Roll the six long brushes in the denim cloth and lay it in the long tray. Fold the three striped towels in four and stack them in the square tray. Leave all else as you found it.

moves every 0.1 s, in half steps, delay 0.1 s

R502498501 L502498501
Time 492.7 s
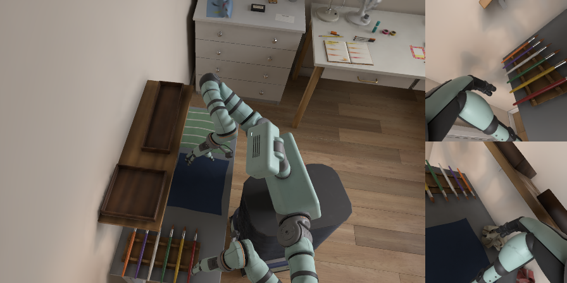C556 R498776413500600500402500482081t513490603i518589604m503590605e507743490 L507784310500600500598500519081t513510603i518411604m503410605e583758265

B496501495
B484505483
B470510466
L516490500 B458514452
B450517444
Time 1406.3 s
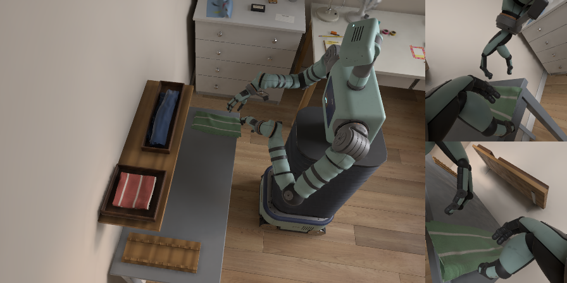C556 R540808507466590475417458462046t512510604i518569605m504569605e636803555 L555808481487595528572528437046t513490605i518432605m503431605e596794385

R516520479492524498500 L469520485514472508500
R517528477493526501500e542522436 L466528488511470509500
R515530481493526501500e539514451 L466532491509472509500
R512530486493524501500e531508465 L471532495509476509500
R509524489495518502500e523504476 L479526497506480506500
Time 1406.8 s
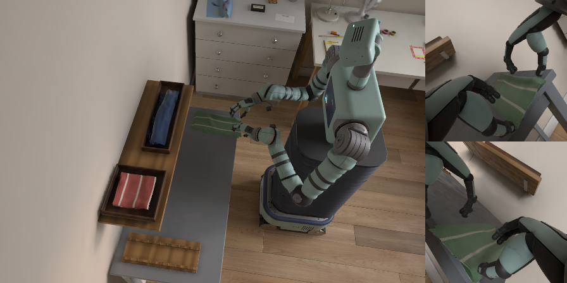C556 R543814502461589477411457486046t512510604i518569605m504569605e647809540 L545815477472590533584540462046t513490605i518432605m503431605e607801388

R507516492497512501500e513502484 L487516499504486505500
L493506501
R503500499
L503498499
hold
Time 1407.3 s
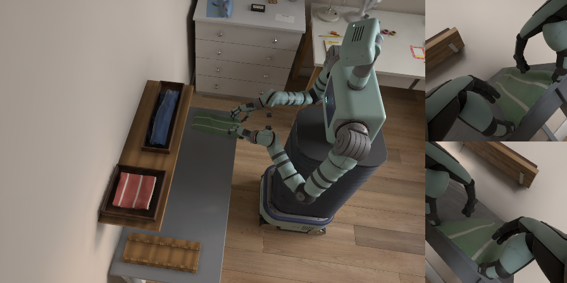C556 R544818501458588478410456496046t512510604i518569605m504569605e650809536 L541819477466588533586544472046t513490605i518432605m503431605e611804391

hold
hold
L502496501
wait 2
R505500498 L508500502
R510502499e504500514 L513502501
R512506500e504498521 L516506500
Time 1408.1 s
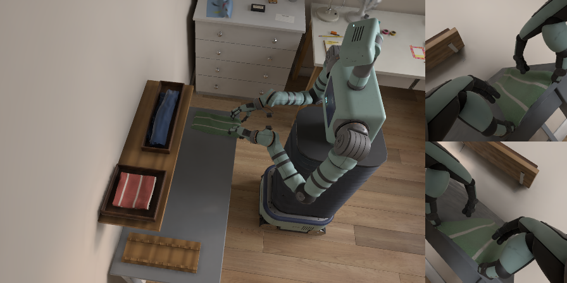C556 R545819500458588478410456496046t512510604i518569605m504569605e651809536 L542820477466588533586544472046t513490605i518432605m503431605e612804392

R510508499e505498516 L513508501
R507512499e504498509 L508510502
R504514500 L503512502
R502514501 L502512501
R500512500 L502510501
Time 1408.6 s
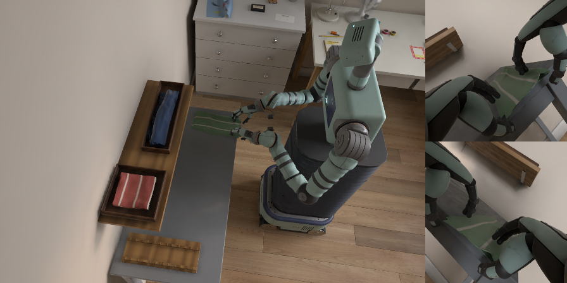C556 R547822500458588478410456496046t512510604i518569605m504569605e652809540 L544823477466588533586544472046t513490605i518432605m503431605e614805392

L503504499
R503498499
hold
hold
hold
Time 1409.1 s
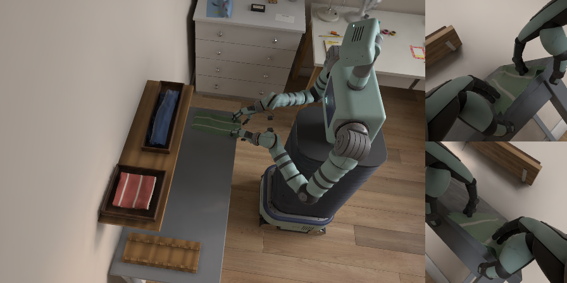C556 R547824500458588478410457496046t512510604i518569605m504569605e653809540 L544824477466588533586544472046t513490605i518432605m503431605e615805392

R500498500 L500498500
R498500499 L500500500
R498502499 L502500501
R501502498 L502502501
R503502499 L502502501
R503502499498500499500 L504500500
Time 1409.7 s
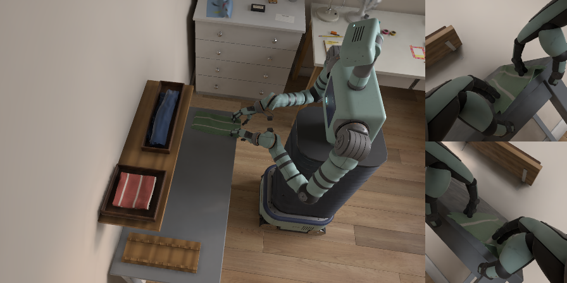C556 R546824500458588478410456496046t512510604i518569605m504570605e652809539 L544825477465588533585544472046t513490605i518432605m503430605e615805392

R505502498m500499501 L507500499m500502500
R508504498m499498501 L509502500
R511504497 L509502500
R511504497m500495500 L509502500m501505500
R510504499m500493500 L510502499
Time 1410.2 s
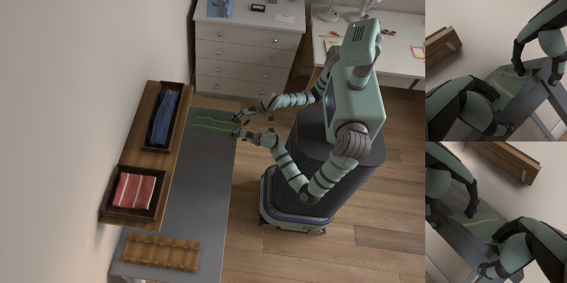C556 R548825500458588478410456496048t512510604i518569605m503574606e654809539 L546825478465588533585544472048t513490605i518431605m503428605e616805392

R510504499m500492500 L510504499m501506500
R508504498m500491499 L507504499m500507500
R505504498m500490499 L506504501m500508500
Rm501489499 Li500501500m499509500
Rm501488499 Lm499510499
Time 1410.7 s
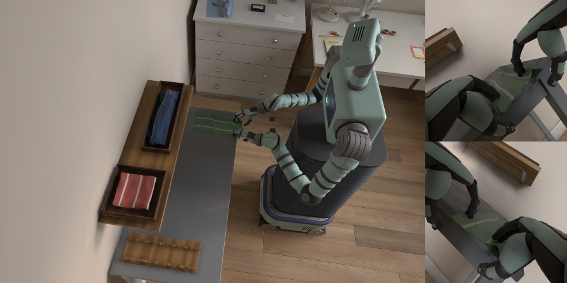C556 R549825499457588477411455496048t512510604i518569605m503573606e656809539 L547825477465587533585545472049t513490605i518431605m504427606e618806391

Li500502500m499511499
R503506499m500488498 Lm500512499
Rm500488498 Lm500512499
R503506499501500498500 Lm500513499
R503502502500500504500m499488498 L500502500503498504500m500513498
R503500502500500512500m499489499 L502498501505498512500m500513498
R504500500499500518500 L503498502504500518500i500499500m500512498
R504500500499500522500 L504498505506500522500
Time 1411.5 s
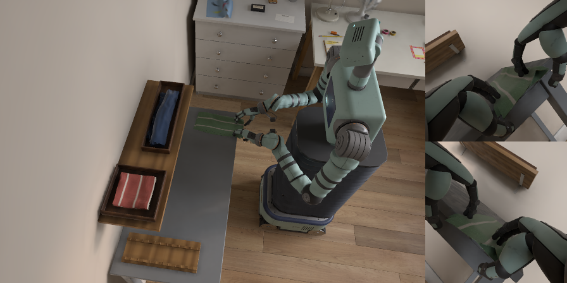C556 R549824500453585478413451496044t512510604i518569605m503565604e658809539 L547825478460585535583549474044t513490605i518432605m504434605e620806392

R506500501498500524500m500497500 L503498506508500523500m499504499
R505500503498500524500m500499500 L502498508508500523500m499500500
R503500502498500524500m500502500 L502498508508500523500m500495501
R502500501500500525500m500506501 L502498508507500524500m500492501e529506518
R502500501500500525500m500507501 L502500505507500524500m500492501
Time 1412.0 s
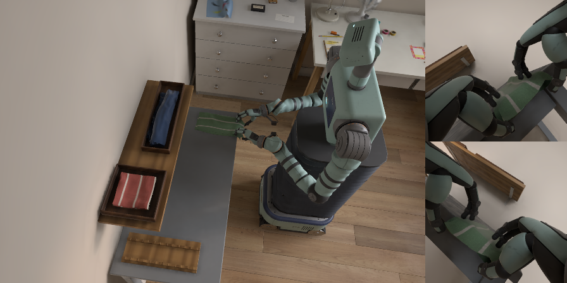C556 R550824500435573477426433497042t512510604i518569605m503561604e664809535 L547824480444572540571567478042t513490605i518431605m503440604e628808394

R502500501498500524500m500506501 L499500506508500523500e511502513
R494500503498500520500 L492498507506500517500
R485498503500500512500 L484494507503500511500e474498502
R483488502500500504500 L482486504502500505500e475498500
R485478503 L485478503
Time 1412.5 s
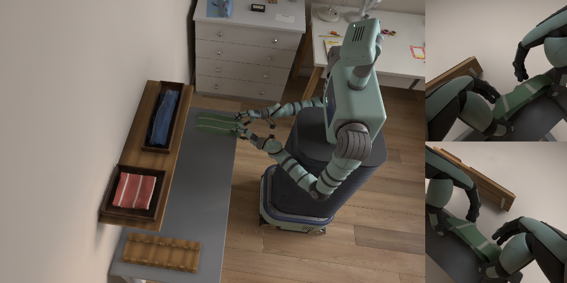C556 R547824501423559476440420497046t512510604i518569605m503568605e665809529 L545824482432559543558579482046t513490605i518431605m503432605e629809397

R492472502 L493472501
R500472500 L500472500
L503482499
R501492498
hold
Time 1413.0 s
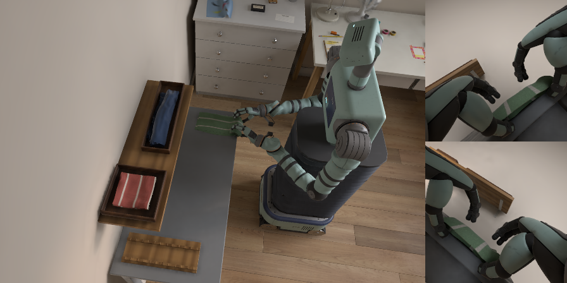C556 R545819501423559476440420497046t512510604i518569605m503568605e663809531 L542819482432559544557580482046t513490605i518431605m503432605e627809397

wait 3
R502498501
hold
R502498501
hold
hold
R505496498501500503500 L505494498501500503500
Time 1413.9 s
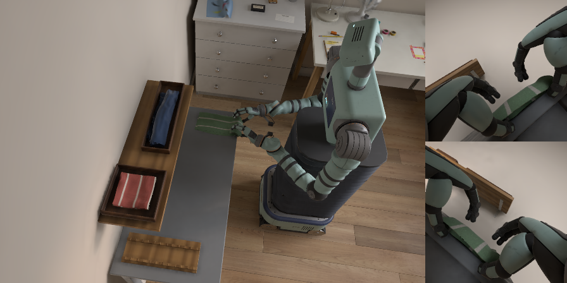C556 R545819501423559476440420497046t512510604i518569605m503568605e663809531 L542819482432559544557580482046t513490605i518431605m503432605e627809397

R511494497 L510494499
R514492496499502502500 L513494498499500502500
R514494496 L514496499499500502500
R513496498 L514496499
R512496500 L513496498
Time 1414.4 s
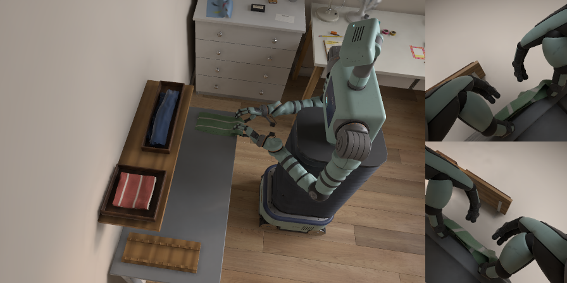C556 R548818501422558477441419498046t512510604i518569605m503568605e666809529 L545818482431558544556581482046t513490605i518431605m503432605e629809397

R507498499
hold
R503498499
hold
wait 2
R510498499 L504502500
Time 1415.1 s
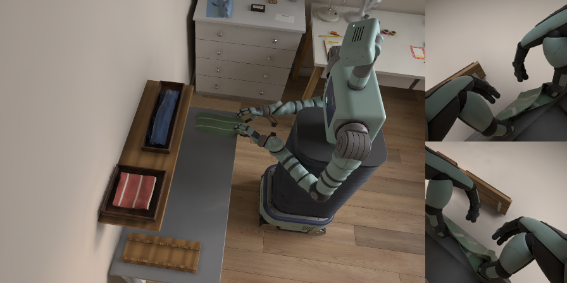C556 R549818500422558477441419498046t512510604i518569605m503568605e667808529 L546818481431557544556581482046t513490605i518431605m503432605e630809396

R515500497 L507508499
R518502496500500504500 L508510498501500503500
R519504499501500507500 L511510497503500506500
R516508500500500512500 L511510497504500514500
R513510498499500518500 L510510499505500516500
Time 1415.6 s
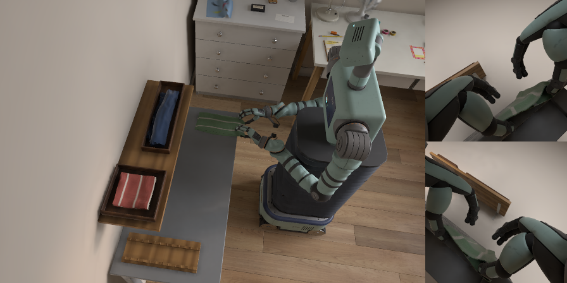C556 R552819500420556477443418498046t512510604i518569605m503568605e671808527 L547821481429555544554582483046t513490605i518431605m503432605e631809396

R507514499498500515500 L510510499504500514500
R502514501499500511500 L508510498503502511500
R498514499 L505508498
R497514501501500503500 L504506500
L503504499
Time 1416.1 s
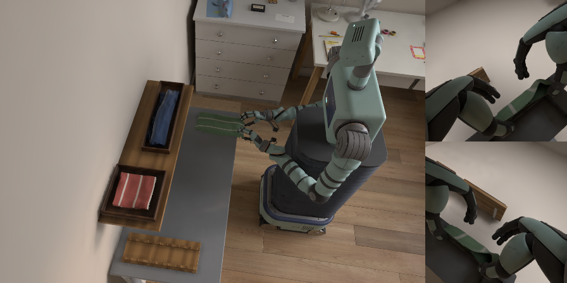C556 R553823500414546476453412499046t512510604i518569605m503568605e671808522 L549824481424546546544588485046t513490605i518431605m503432605e628808394

R500500500
hold
hold
R504500500501500507500t500498500i500502500m500503500 L504500500502500508500t500502500i500498500m500497500
R504504500498500515500t500494500i500506500m500507500 L506504501506500515500t500506500i500494500m500494500
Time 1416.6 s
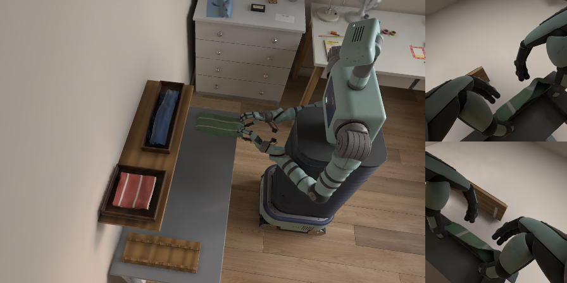C556 R553825500414545477454411498046t512510604i518569605m503568605e670808522 L549825481424545546544589486046t513490605i518431605m503432605e628808394

R495504502499500513500 L499504502505500512500
R485502503501500507500e479506509 L489500503502500508500
R482500504e477506512 L482500504
R480498503 L480498503
R480496503 L480496503
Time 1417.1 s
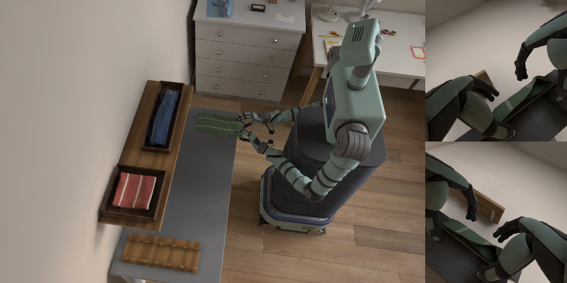C556 R549826501411538476461408499057t512505604i518574605m503575605e666809522 L547826481420538548536592488057t513496605i518426605m503426605e623808396

R483494502 L483494502
R490488501 L490488501
R497480501 L497480501
R503476499 L503476499
R505474498 L505474498
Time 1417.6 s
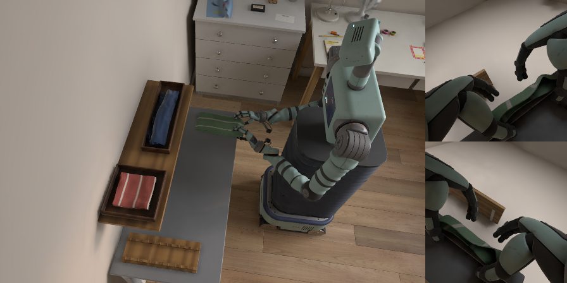C556 R546823501411538476461408499058t512504604i518574605m503575605e663809523 L543823482421538548537592488058t513496605i518426605m503426605e621807397

R507474499 L505476498
R504476500 L504476500
R503476499 L504476500
R503478499 L503478499
R503486499 L503486499
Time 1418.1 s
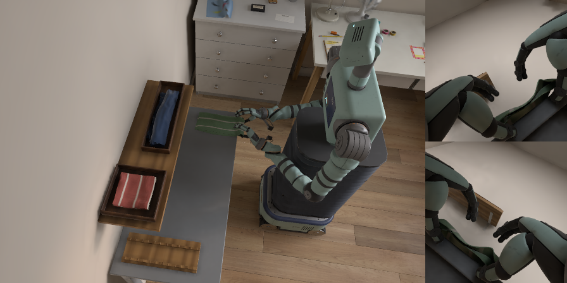C556 R547817501411538476461408499058t512504604i518574605m503575605e665809523 L544817482421538548537592488058t513496605i518426605m503426605e623808395

hold
hold
R502498501
Rt500504500i500497500m500497500 Lt500497500i500503500m500503500
Rt500507500i500495500m500495500 Lt500495500i500505500m500505500
R503498499i500495500
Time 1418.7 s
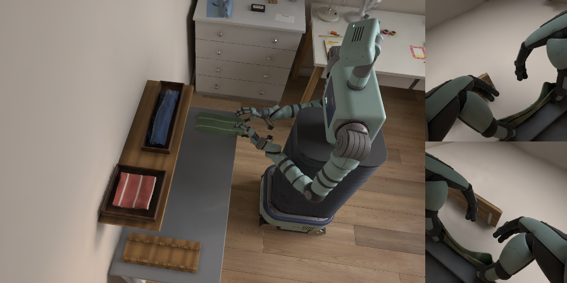C556 R547816501411538476461408499055t512506604i518573605m503574605e665809524 L544816482421538548537592488055t513495605i518427605m503427605e623808395

Rt500505500i500495500m500495500 Lt500496500i500505500m500505500
Rt500505500i500495500m500495500 Lt500496500i500505500m500505500
Ri500495500m500495500 Lt500496500i500505500m500505500
Rt500504500i500495500m500495500 Lt500496500i500505500m500505500
Rt500504500i500495500m500495500 Lt500496500i500505500m500505500
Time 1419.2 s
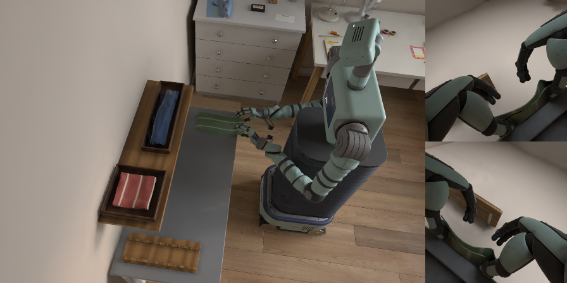C556 R547816501411538476461408499040t513514604i518566605m503566605e666809524 L544816482421538548537592488042t513489605i518434605m503435605e623808395

Ri500495500m500495500 Lt500496500i500505500m500505500
Rt500503500i500495500m500495500 Lt500496500i500505500m500505500
Rt500504500i500495500m500495500 Lt500496500i500505500m500505500
Ri500495500m500495500 Lt500495500i500505500m500505500
Rt500504500i500495500m500494500 Lt500495500i500505500m500505500
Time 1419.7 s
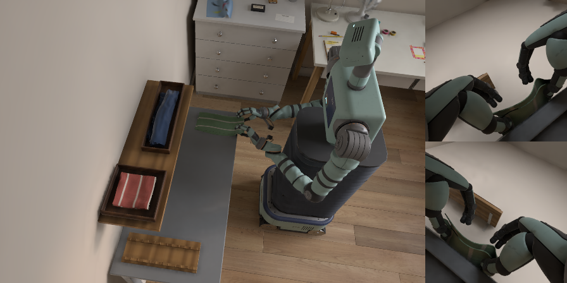C556 R547816501411538476461408499028t513518604i518558605m503559605e666809524 L544816482421538548537592488029t513483605i518442605m503442605e623808395

Rt500504500i500495500m500494500 Lt500495500i500505500m500505500
Rt500504500i500495500m500494500 Lt500495500i500506500m500505500
Rt500504500i500495500m500494500 Lt500495500i500506500m500505500
Rt500504500i500495500m500494500 Lt500495500i500506500m500505500
Rt500504500i500495500m500494500 Lt500495500i500506500m500505500
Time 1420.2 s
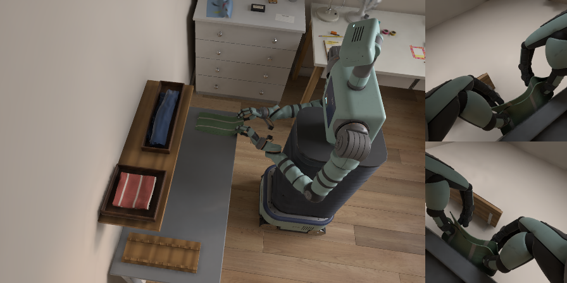C556 R547816501411538476461408499015t513523604i518551605m503550606e666809524 L544816482421538548537592488014t513476605i518450606m503449605e623808395

Rt500504500i500494500m500494500 Lt500495500i500506500m500505500
Rt500505500i500494500m500494500 Lt499494500i500506500m500505500
Rt500505500i500494499m500494499 Lt499494500i500506499m500505500
Rt500505500i500494499m500494499 Lt500494500i500506498m500505500
Rt500505500i500495499 Lt500493499i500505498m500506499
